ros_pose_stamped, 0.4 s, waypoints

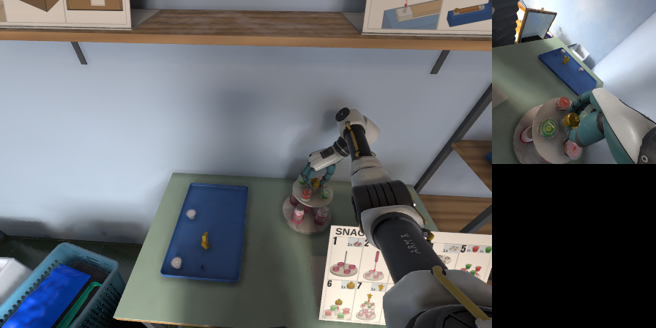R 511 -452 193, -1 0 -100, 26 96 0, 27, tips 15 27 124, 24 68 125, 7 71 125, -10 40 66, -21 39 60. Base. Head -20 43. Camera 81 -34 801, 68 -25 -69, -35 -94 0
pose: {position: {x: 0.5108, y: -0.4521, z: 0.1934}, orientation: {x: -0.133, y: -0.991, z: -0.002, w: 0.003}}
gripper: {position: 0.0271}
thumb: {thumb_x: 0.0150, thumb_y: 0.0272, thumb_z: 0.1241}
index: {index_x: 0.0237, index_y: 0.0678, index_z: 0.1254}
middle: {middle_x: 0.0065, middle_y: 0.0709, middle_z: 0.1253}
ring: {ring_x: -0.0097, ring_y: 0.0402, ring_z: 0.0660}
little: {little_x: -0.0210, little_y: 0.0389, little_z: 0.0596}
base: {forward: 0.0000, left: 0.0000, turn_left: 0.000}
head: {pan: -0.352, tilt: 0.752}

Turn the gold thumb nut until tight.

pose: {position: {x: 0.5106, y: -0.4517, z: 0.1931}, orientation: {x: -0.201, y: -0.980, z: -0.001, w: 0.000}}
gripper: {position: 0.0103}
thumb: {thumb_x: 0.0159, thumb_y: 0.0360, thumb_z: 0.1217}
index: {index_x: 0.0227, index_y: 0.0618, index_z: 0.1245}
middle: {middle_x: 0.0066, middle_y: 0.0656, middle_z: 0.1243}
ring: {ring_x: -0.0097, ring_y: 0.0402, ring_z: 0.0610}
little: {little_x: -0.0201, little_y: 0.0395, little_z: 0.0554}
base: {forward: -0.0001, left: 0.0000, turn_left: 0.000}
